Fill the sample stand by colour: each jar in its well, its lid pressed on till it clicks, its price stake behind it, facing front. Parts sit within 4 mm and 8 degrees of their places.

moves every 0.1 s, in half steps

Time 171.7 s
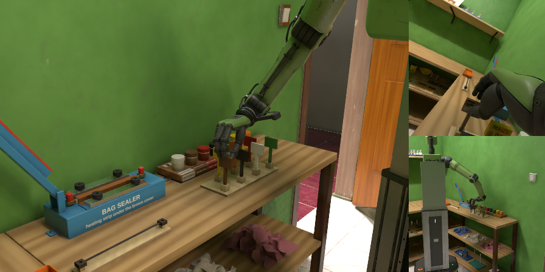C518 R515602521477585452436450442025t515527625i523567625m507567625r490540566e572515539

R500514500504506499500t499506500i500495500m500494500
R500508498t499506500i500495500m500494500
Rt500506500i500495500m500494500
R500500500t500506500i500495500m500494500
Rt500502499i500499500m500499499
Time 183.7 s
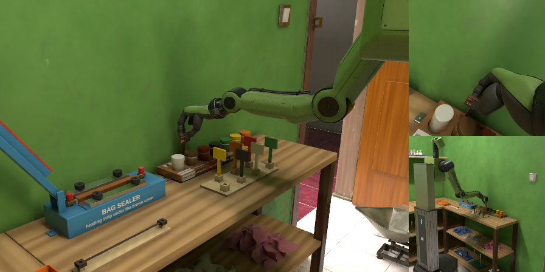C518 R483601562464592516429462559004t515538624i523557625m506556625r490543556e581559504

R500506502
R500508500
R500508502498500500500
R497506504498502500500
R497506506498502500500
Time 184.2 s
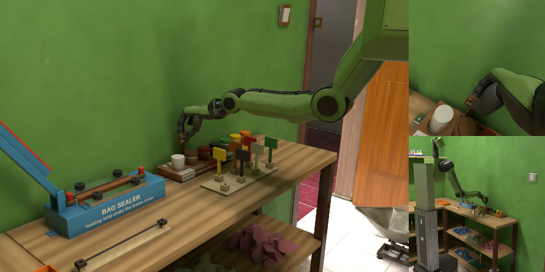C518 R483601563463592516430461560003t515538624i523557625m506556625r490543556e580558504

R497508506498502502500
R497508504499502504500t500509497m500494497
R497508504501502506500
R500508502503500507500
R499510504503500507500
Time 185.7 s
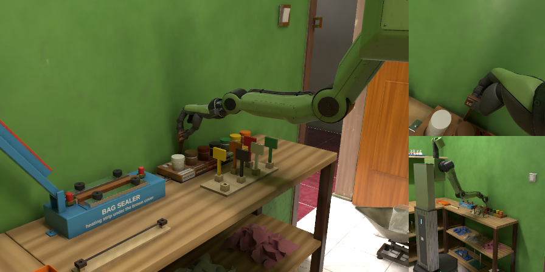C518 R482598563459590517432458560004t514538624i523557625m507556625r490543556e581559504

R505464493499498494500
R505466493499498494500
R505472495
R502482498
R500494500t501510497
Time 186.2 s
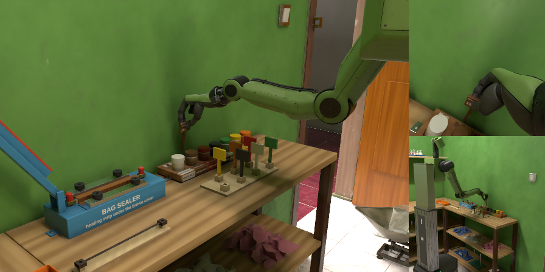C518 R483591562463591516430461560004t514538624i523557625m507556625r490543556e582559503

hold
hold
R498508500498500500500
R500516500496502499500
R500520500
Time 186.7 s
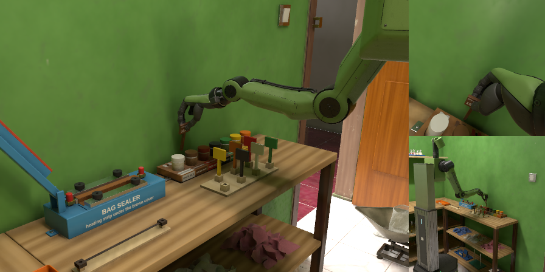C518 R483593562463592515430462561004t514538624i523557625m507556625r490543556e582559503

R500516502
R500510500500500502500
hold
R500500500
hold
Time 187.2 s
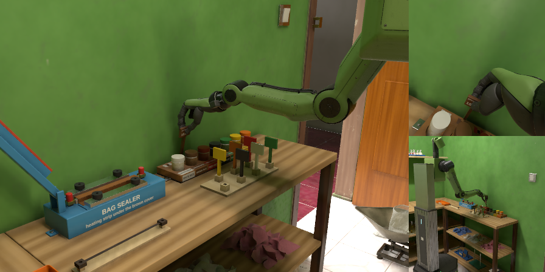C518 R483595562463592515431462561004t514538624i523557625m507556625r490543556e582559503

hold
hold
R500502500
R500506500
R500510500
R500512500t502510497
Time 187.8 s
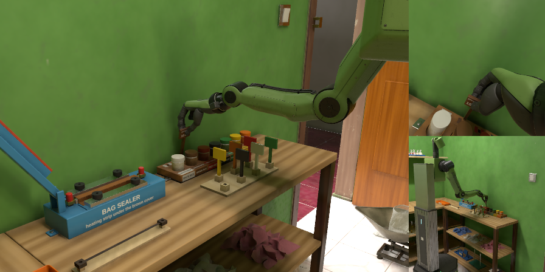C518 R483596562463592515431462561004t514538624i523557625m507556625r490543556e582559504

R500512500
R500512500
R500512500
R500512500498500500500
R498510500
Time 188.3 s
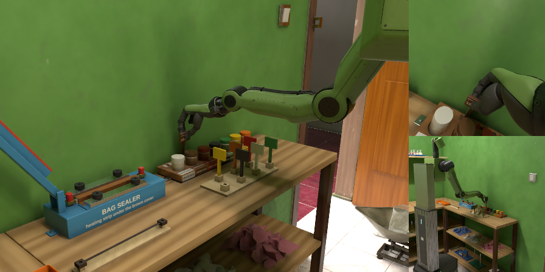C518 R483600562463592515431462561004t515537624i523557625m507556625r490543556e581559504

R498508502
R498508502
R500506502
R500506500
hold
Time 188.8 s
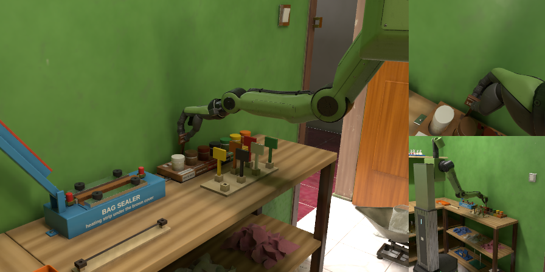C518 R483601563463592515431462561004t515538624i523557625m507556625r490543556e581558504

R500504502
R497504504498502500500
R495504505
R495504505499502504500
R497506506501502506500
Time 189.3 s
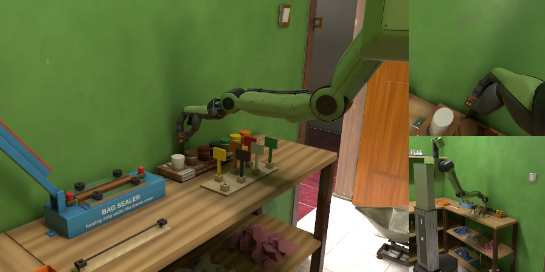C518 R482601563461591515432461562004t515538624i523557625m507556625r490543556e580558505

R499506504503500507500
R500506502503500507500
R499508504503500509500
R497508506503502509500
R497510508502502511500
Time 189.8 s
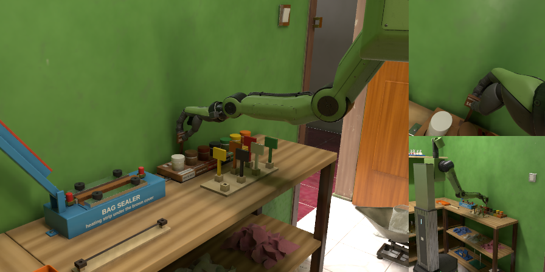C518 R481601564455588517435455562004t515538624i523557625m507556625r490543556e581558504

R498512510502502511500
R500514512500502510500
R498502500498500498500
Rt500507498i499492497
hold
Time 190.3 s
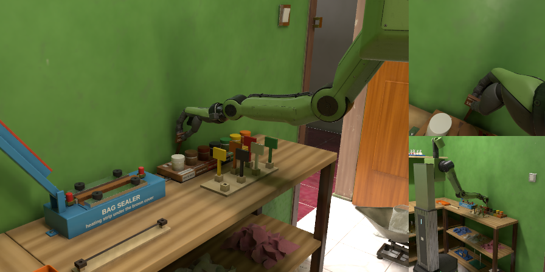C518 R481601565452586518437453562004t515538624i523557625m507556625r490543556e581558505

Rt501510497i499495498m499494498
hold
hold
R505484497501500496500
R507472493499498492500
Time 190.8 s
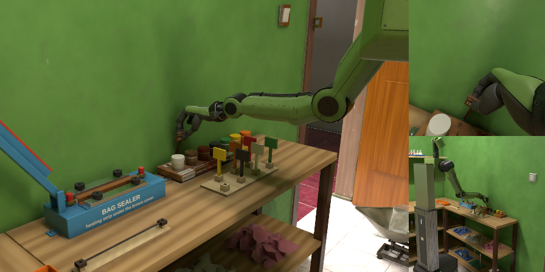C518 R481599565454587518436454562004t515537624i523557624m506555625r490543556e581559504

R510466490498498489500
R508466489498498487500
R508466489498498487500
R505470493498498489500
R503482494499498494500
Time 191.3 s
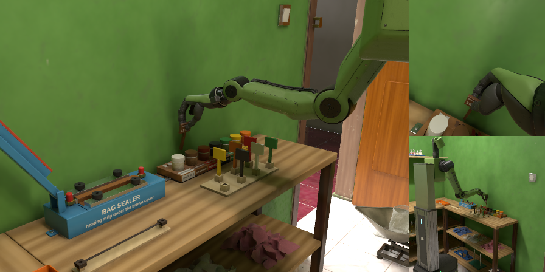C518 R483591562463591515431462561004t515537624i523557624m506555625r490543556e582559504

hold
hold
hold
R498508502
R497516504498500498500
R497520504
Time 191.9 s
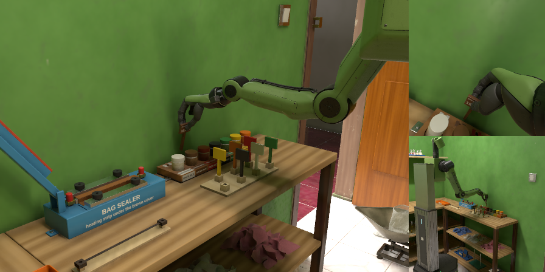C518 R483592562463592515431462561004t515537624i523557624m506555625r490543556e582559504

R500518502498500498500
R500512500
hold
hold
Rt500511497
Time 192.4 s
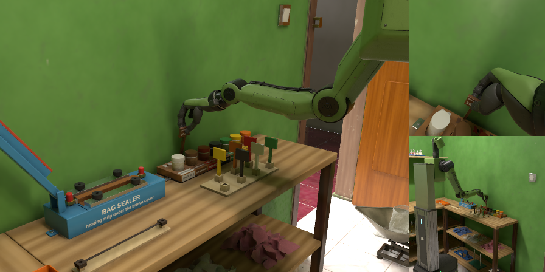C518 R483595563464592514430464562004t515537624i523557624m506555625r490543556e581559504

hold
R500504500
R500510500
R500512500
R500512500
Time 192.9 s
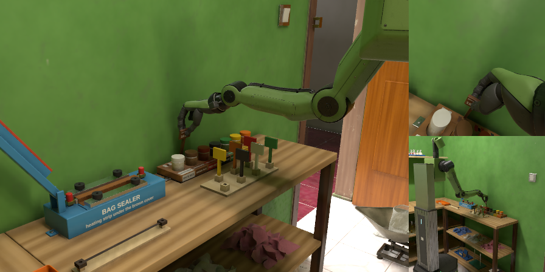C518 R483597563464592514430464562004t515537625i523557624m506555625r490543556e581559504

R500510500
R498512500
R498512500
R498510500
R500510502
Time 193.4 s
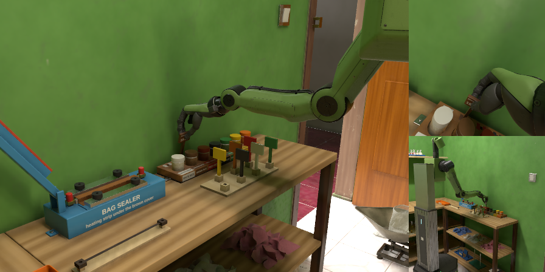C518 R483600563464592514430464562004t515537625i523557624m506555625r490543556e580558504

R500508502t500511496i500497499
R500508502
R498506500
R498504500
R498502502
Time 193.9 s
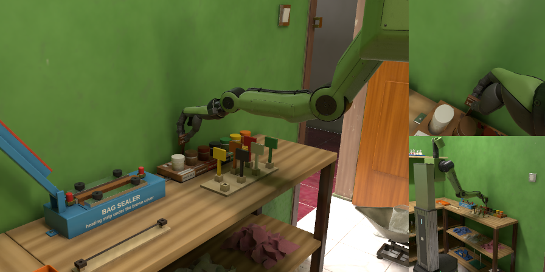C518 R483602563464592514430464562004t515537624i524557625m506556625r490543556e580558505

R497500504498502500500
R495500503498502502500
R495500503499502504500
R497500504503500505500
R497500504503500507500
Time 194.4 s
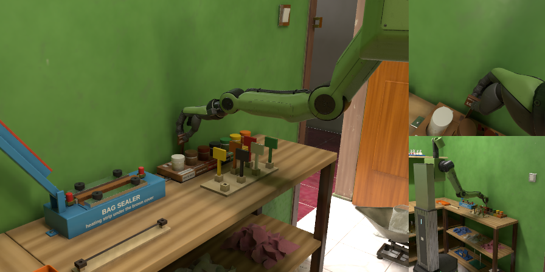C518 R482602564462591515432462562004t515538624i524557625m506556625r490543556e579558505

R500502502503500509500
R500502502505500509500
R497502504505500509500
R497502506502502511500
R497502508502502513500
